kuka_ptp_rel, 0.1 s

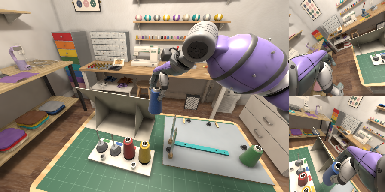R joints 107 50 -59 112 71 -84 52, 527 -135 333, -3 17 -99, 99 16 0, 36, tips 15 20 125, 24 71 125, 7 72 126, -10 43 56. L joints 152 88 -84 108 92 -96 20, 401 418 441, 0 0 -100, -100 0 0, 40, tips 15 -9 116, 15 -84 116, 7 -43 74, -10 -40 66. Torso joints 436. Base. Camera 172 -18 560, 83 -16 -54, -19 -98 0

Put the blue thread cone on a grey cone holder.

R: PTP_REL {A1 0.84, A2 -3.99, A3 -0.90, A4 -0.86, A5 -1.59, A6 -1.27, A7 2.67}
R: GRIP(21.5)
L: PTP_REL {A1 -0.01, A2 -0.04, A3 0.00, A4 -0.05, A5 -0.01, A6 0.01, A7 -0.01}
L: GRIP(39.3)
